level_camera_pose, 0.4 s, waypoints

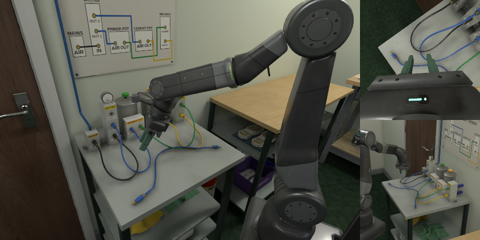R -111 420 586, -43 90 -5, -14 -1 99, 34. Camera 1398, 2 48 88, 100 -4 0
R472605396457590495486499599034

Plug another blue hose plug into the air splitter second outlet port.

R474609376462590480451499587034
